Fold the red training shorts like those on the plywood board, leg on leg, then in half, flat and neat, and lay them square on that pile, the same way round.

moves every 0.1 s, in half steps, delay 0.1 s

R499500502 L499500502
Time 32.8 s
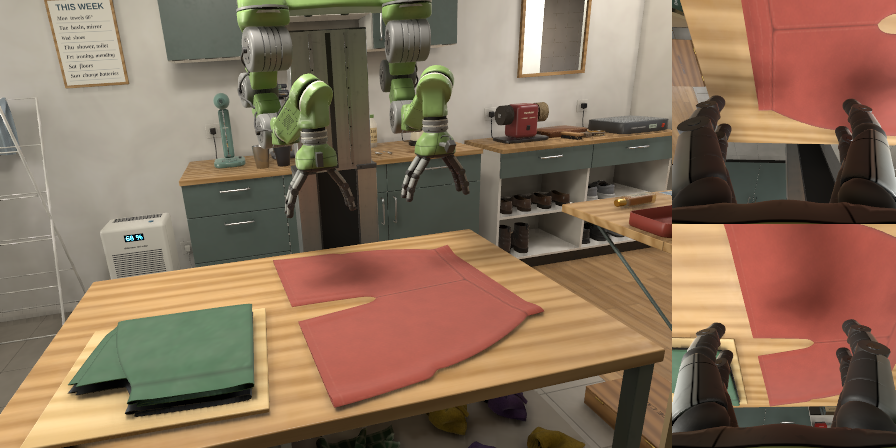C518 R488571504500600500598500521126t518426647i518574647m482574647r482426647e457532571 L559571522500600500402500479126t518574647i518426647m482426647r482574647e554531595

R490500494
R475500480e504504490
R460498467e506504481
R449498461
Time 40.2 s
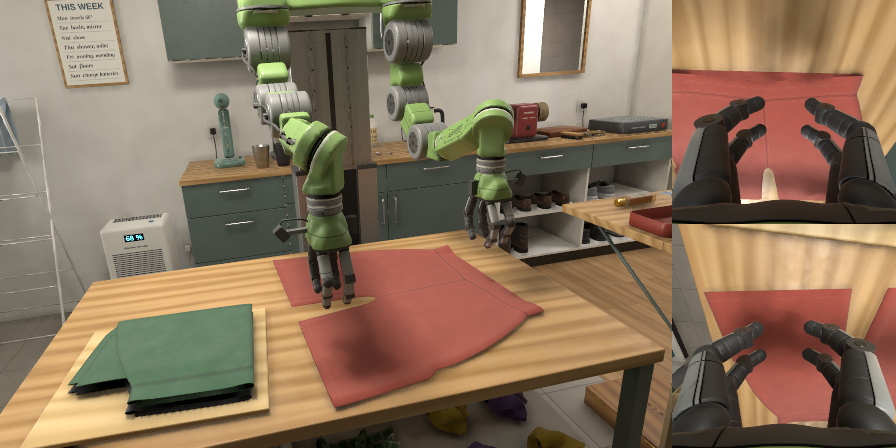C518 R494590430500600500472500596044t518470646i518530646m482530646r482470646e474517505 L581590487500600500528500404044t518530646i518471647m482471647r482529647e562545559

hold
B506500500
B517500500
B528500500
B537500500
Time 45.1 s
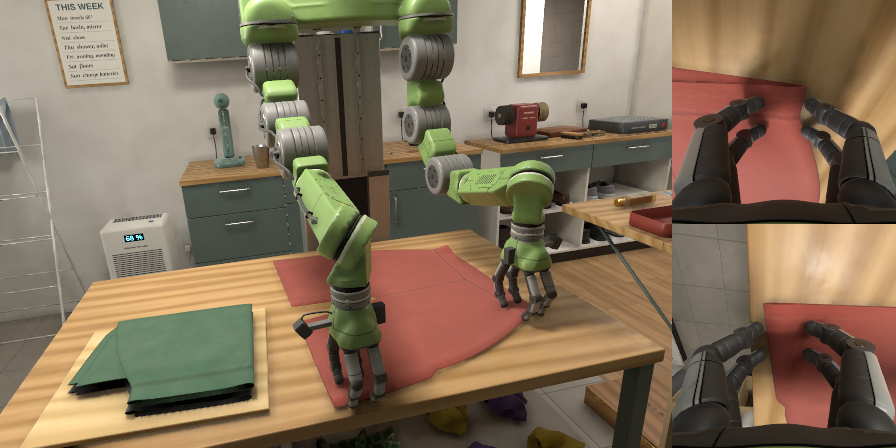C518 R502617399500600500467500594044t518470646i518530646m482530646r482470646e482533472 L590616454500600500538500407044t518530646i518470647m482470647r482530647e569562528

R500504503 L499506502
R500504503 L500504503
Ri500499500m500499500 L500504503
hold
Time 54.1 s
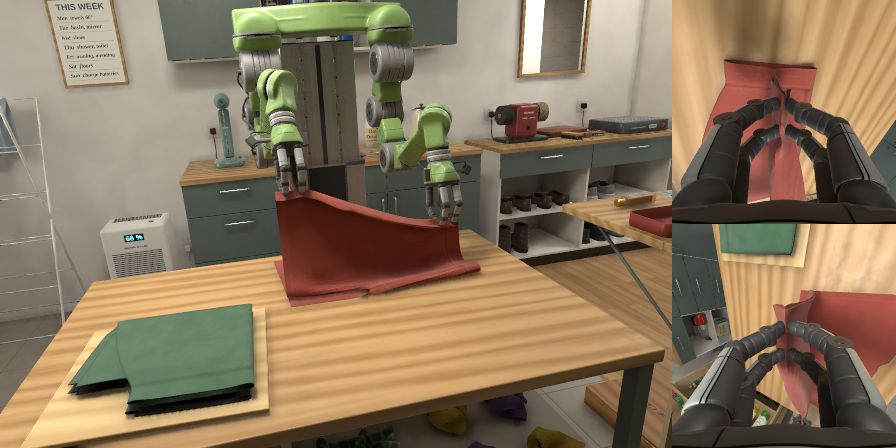C518 R474559496510588454473547584000t518496648i518512647m482510647r482494648e451548583 L567591523506596474532474409001t518506646i518489645m482491646r482507647e547564605

hold
hold
hold
R499498504
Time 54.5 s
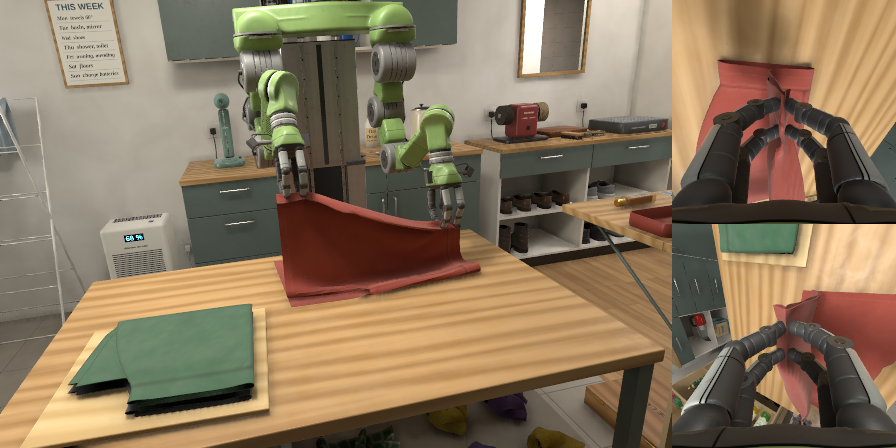C518 R474559494510588454473547584000t518496648i518512647m482510647r482494648e451548584 L567592521505597475532474409001t518506646i518489645m482491646r482507647e547564605

hold
hold
hold
hold
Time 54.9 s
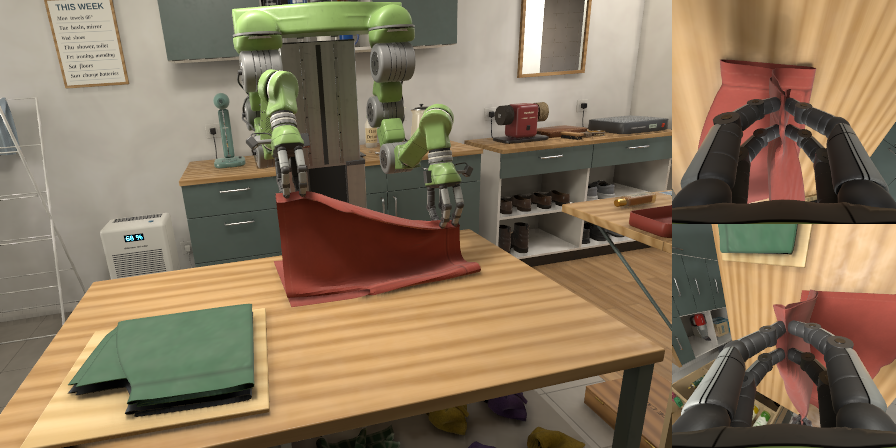C518 R474559495510588454473547584000t518496648i518512647m482510647r482494648e451548584 L567592522505597475532474409001t518506646i518489645m482491646r482507647e547564605

hold
hold
hold
hold
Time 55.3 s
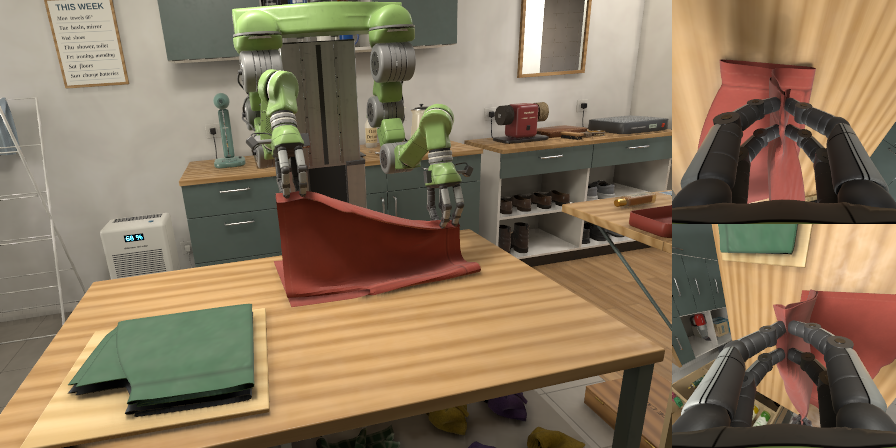C518 R474559495510588454473547584000t518496648i518512647m482510647r482494648e451548584 L567592522505597475532474409001t518506646i518489645m482491646r482507647e547564605

hold
R500498500 L500498500 B499500500
R501498496 L501498496 B497500500
R501498493 L502498491 B494500500
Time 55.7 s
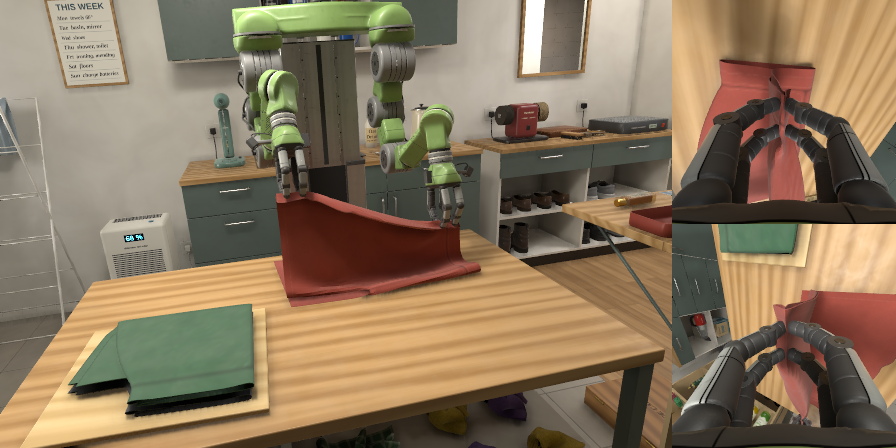C518 R474559494510588454473547584000t518496648i518512647m482510647r482494648e451548583 L567592522505597475532475409001t518506646i518489645m482491646r482507647e547564605

R502498489 L502498489 B492500500
R502498486 L503498484 B490500500
R503498481 L504498480 B489500500
R504498477 L506498476 B487500500
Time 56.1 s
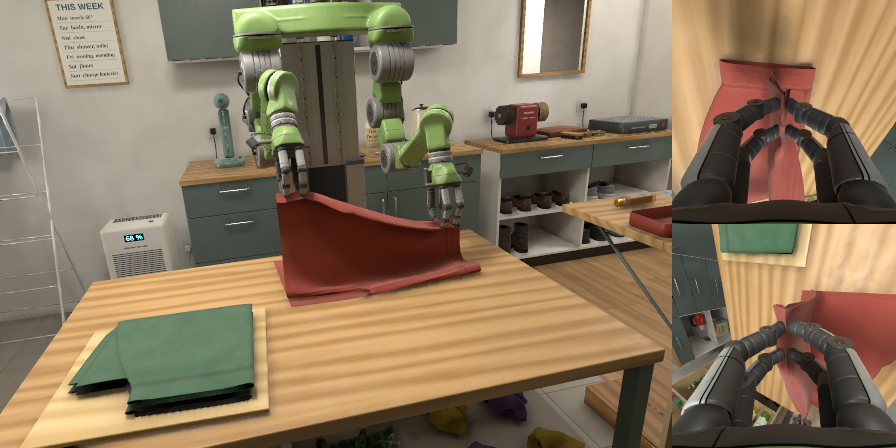C518 R474559494510588454473546584000t518496648i518512647m482510647r482494648e451548584 L567592522505597475532475409001t518506646i518489645m482491646r482507647e547563605

R505498473 L505498473 B486500500
R507498471 L505498473 B485500500
R505496473 L505498473 B485500500
R505498473 L505498473 B484500500
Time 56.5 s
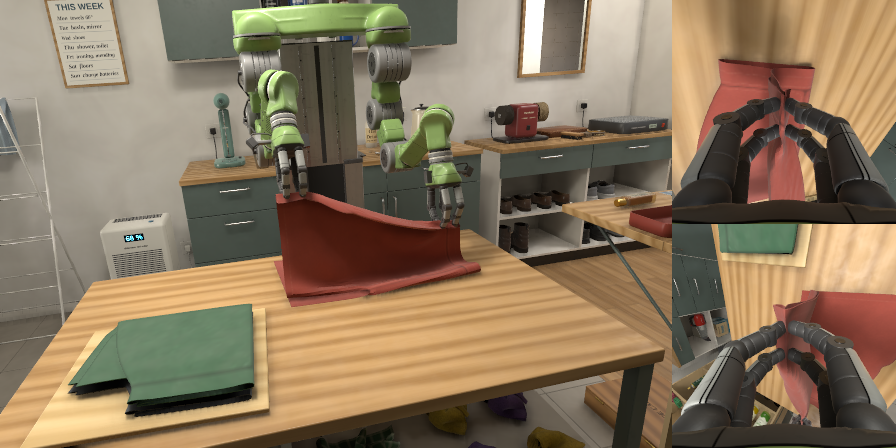C518 R474559494510589454473546584000t518496648i518512647m482510647r482494648e451547584 L567592521505597475532475409001t518506646i518489645m482491646r482507647e547563605

R505498473 L505498473 B484500500
R505498473 L505498473 B485500500
R506496476 L507498474 B486500499
R504498477 L506498476 B487500499
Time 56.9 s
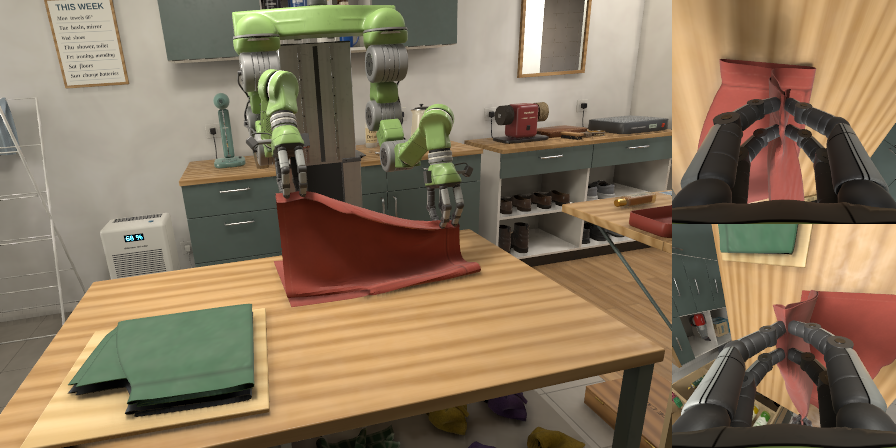C518 R474559494510588454473546584000t518496648i518512647m482510647r482494648e451546585 L567592522505597475532475409001t518506646i518489645m482491646r482507647e547562606

R504498480 L504498480 B489500500
R503498484 L503500484 B491500500
R502498489 L502498489 B493500500
R501498493 L501498493 B495500500
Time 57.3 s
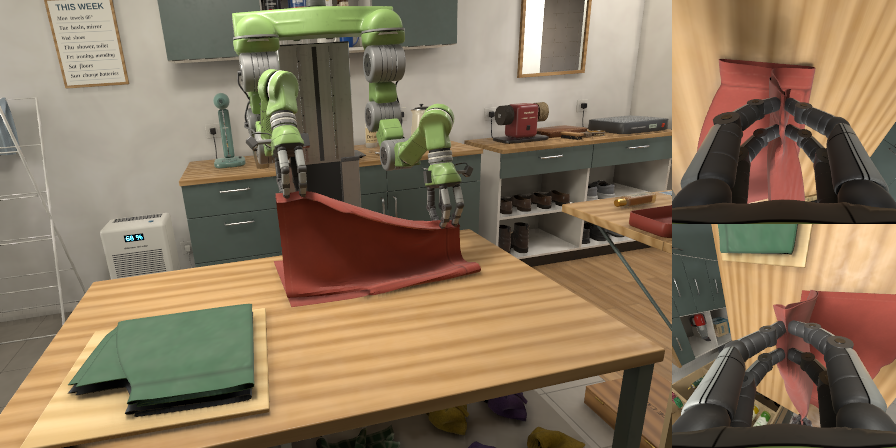C518 R474559494510588454473546584000t518496648i518512647m482510647r482494648e451546585 L567592521505597475532475409001t518506646i518489645m482491646r482507647e547561606

R500500497 L501498496 B497500500
hold
hold
hold
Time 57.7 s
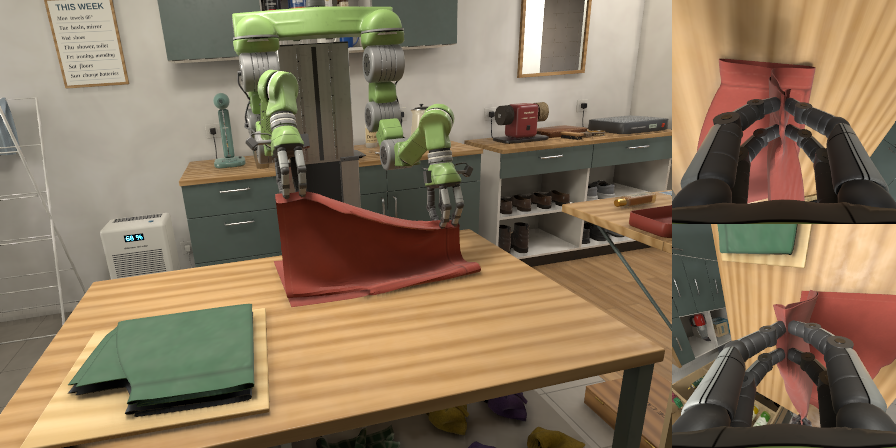C518 R474559495510588454473546584000t518496648i518512647m482510647r482494648e451545586 L567592521505597475532475409001t518506646i518489645m482491646r482507647e547561606

hold
hold
hold
R504498493 L500498503498500499500
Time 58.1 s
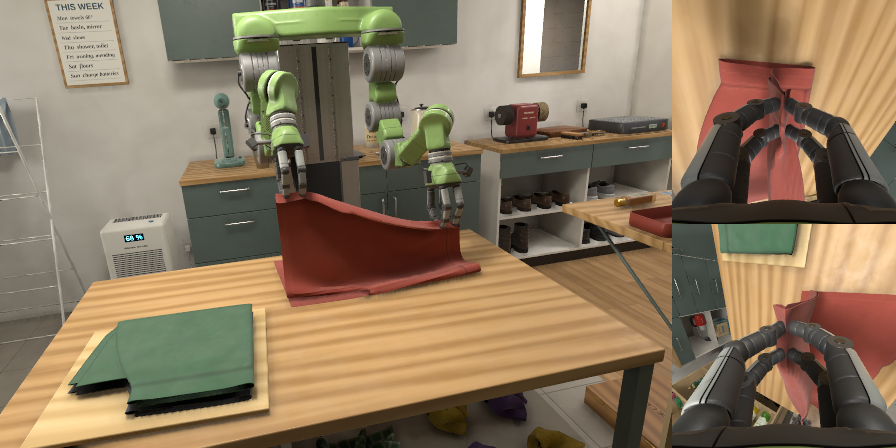C518 R474559494510588454473547584000t518496648i518512647m482510647r482494648e451545586 L567592521505597475532474409001t518506646i518489645m482491646r482507647e547561607

R509500481 L502498501
R509502478498502499500 L502500501496502499500
R507504483
R505502491 L502502504497502500500
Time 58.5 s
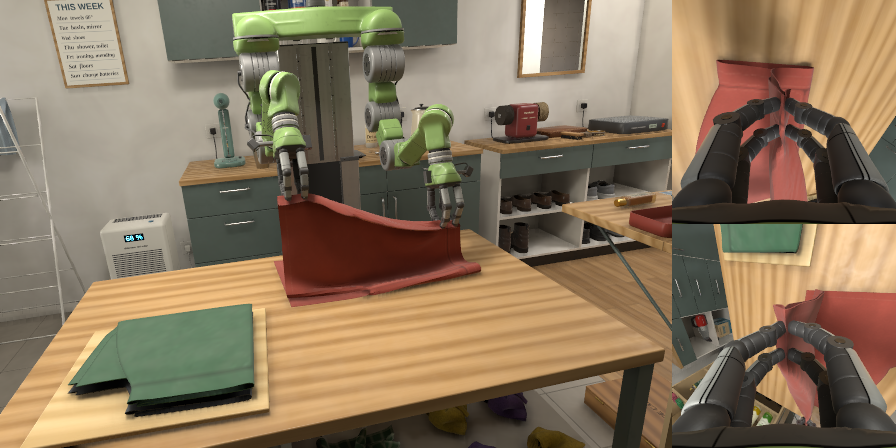C518 R475560490510588454474547584000t518496648i518512647m482510647r482494648e452545583 L567592521506596473531473409001t518506646i518489645m482491646r482507647e547561607

R503504497 L503500503496502499500
R500510503501502498500 L500500503496502499500
R498514509 L499500504496502499500
R497520513498500499500 L500504506494502498500
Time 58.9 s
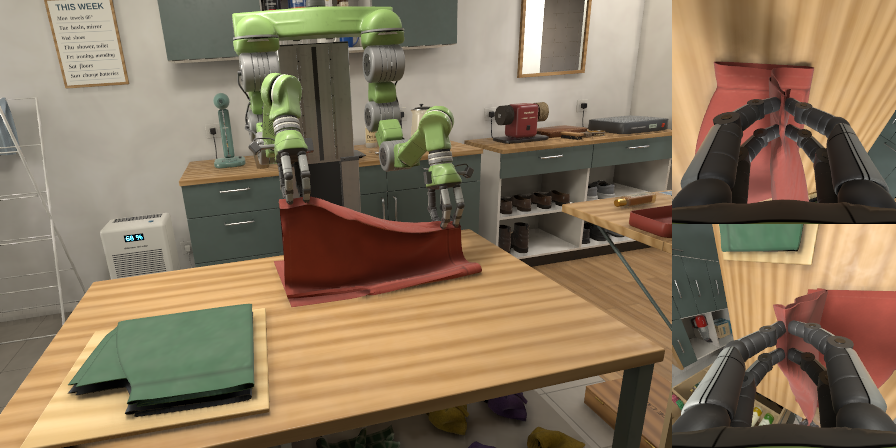C518 R476562490510588454475546585000t518496648i518512647m482510647r482494648e452545582 L567592521506595471530470409001t518506646i518489645m482491646r482507647e547562609

R495526517 L499506507
R494528522 L498508509497502497500
R494528524 L498506509496502499500
R492528530500502500500 L499508510494502498500
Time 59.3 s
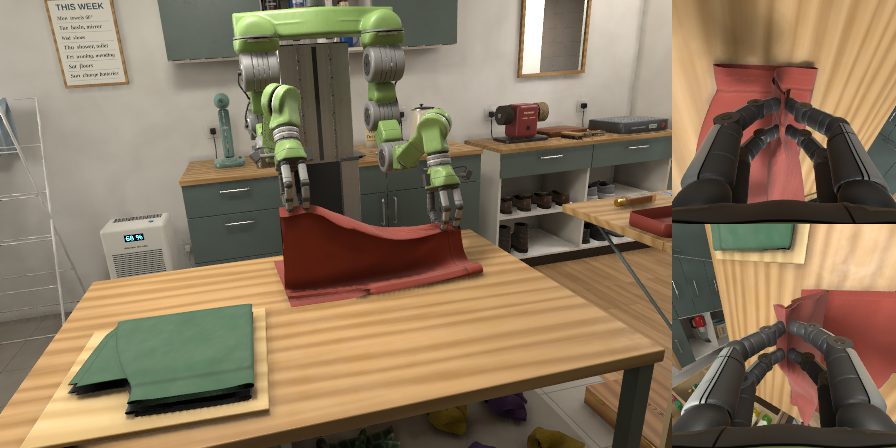C518 R475567493510588454475547585000t518496648i518512647m482510647r482494648e451549587 L567594523507594468528467410001t518506646i518489645m482491646r482507647e546564612

R490530536 L499510510496502499500
R488532540501502498500 L498512511496502499500
R489532543 L498512511496502499500
R489534546 L498512511497502497500
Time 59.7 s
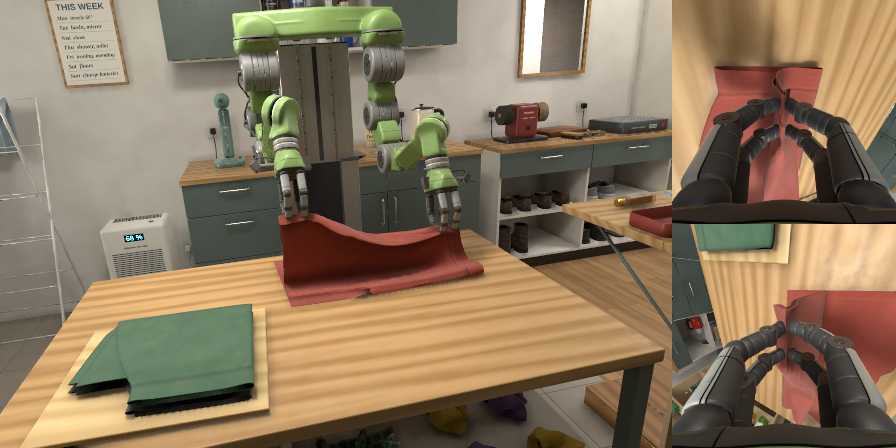C518 R473574501510588454476547585000t518496648i518512647m482510647r482494648e449553595 L567596524507593465526464410001t518506646i518489645m482491646r482507647e545566616

R486534546500502500500 L498512511497502497500
R486534546 L498514511496502499500
R487534545 L498514511496502499500
R489534543501502498500 L498514511496502499500
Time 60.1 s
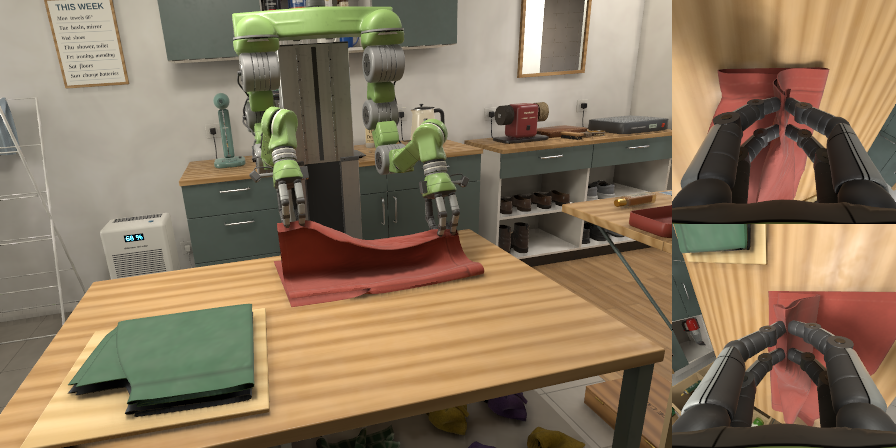C518 R470582510510588454477547585000t518496648i518512647m482510647r482494648e446557606 L567599526508592462524461411001t518506646i518489645m482491646r482507647e544567620

R488536540 L498514511496502499500
R490536539 L498514511496502499500
R488536538 L498514511497502497500
R488538538 L497514513497502497500
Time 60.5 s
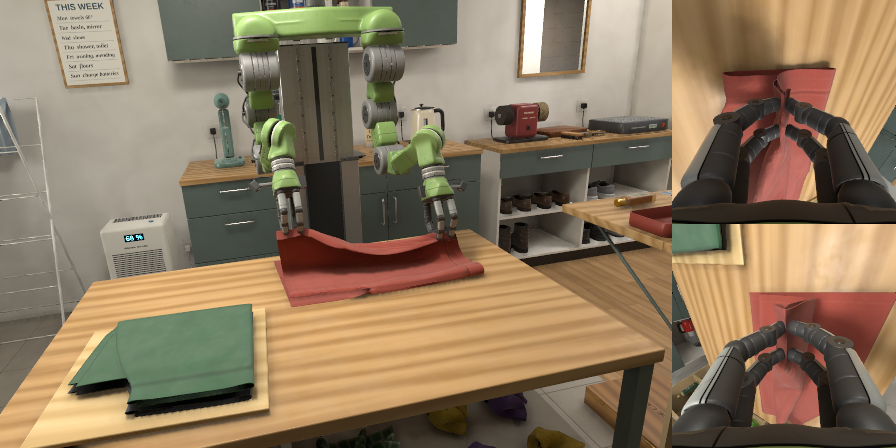C518 R468591520510588454478547586000t518496648i518512647m482510647r482494648e442560619 L566603529509591459522459412001t518506646i518490645m482491646r482507647e543569625

R488540538 L497514513496502499500
R490540536498502499500 L498514514496502499500
R491538535 L498514511494502498500
R491536532 L498514511
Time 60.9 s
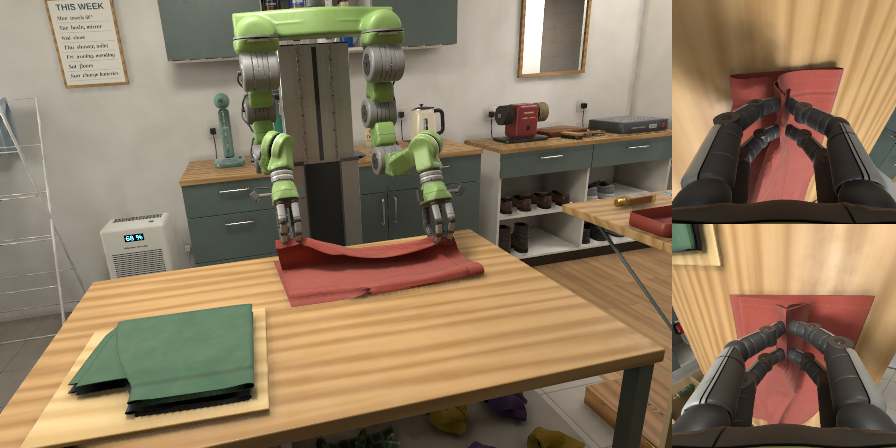C518 R466598526510588454479547586000t518496648i518512647m482510647r482494648e440561626 L566606531509590457521456412001t518506646i518490645m482491646r482507647e542570629

R492536530 L498514511497502497500
R493534526 L499512510496502499500
R494530522500502500500 L498512509496502499500
R495524517 L499512507
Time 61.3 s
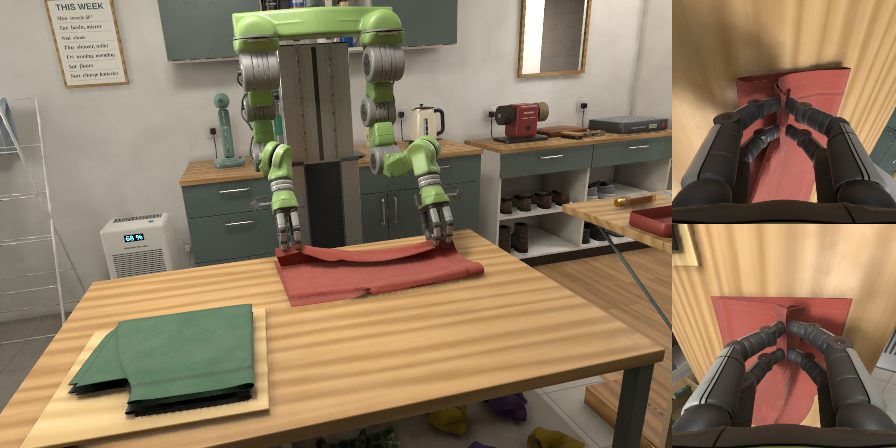C518 R464606532510588454479547586000t518496648i518512647m482510647r482494648e438561634 L566609533509589454519453413001t518507646i518490645m482491646r482507647e541570633

R495520514 L498510506
R495518512 L499510504
R495518512 L499508504
R498516509 L499508504
